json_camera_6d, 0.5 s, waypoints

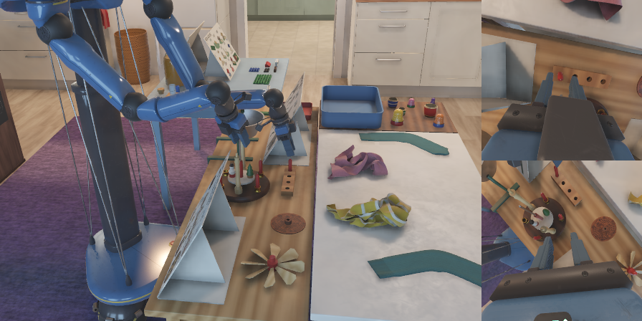R 0 -67 1667, 31 62 72, 78 28 -57, 35. L 194 -39 1931, 33 85 41, -16 48 -86, 34. Base. Camera 999, -4 -88 -47
{"right": {"position": [0.000, -0.067, 1.667], "rotation": [0.551, -0.733, 0.399, 0.776, 0.275, -0.567], "gripper": 0.035}, "left": {"position": [0.194, -0.039, 1.931], "rotation": [0.932, -0.217, -0.291, -0.159, 0.477, -0.864], "gripper": 0.034}, "base": [0.000, 0.000, 0.000]}

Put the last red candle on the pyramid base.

{"right": {"position": [0.000, -0.067, 1.667], "rotation": [0.552, -0.732, 0.399, 0.776, 0.276, -0.568], "gripper": 0.035}, "left": {"position": [0.196, 0.013, 1.960], "rotation": [0.931, -0.226, -0.286, -0.150, 0.476, -0.866], "gripper": 0.034}, "base": [0.000, 0.000, 0.000]}
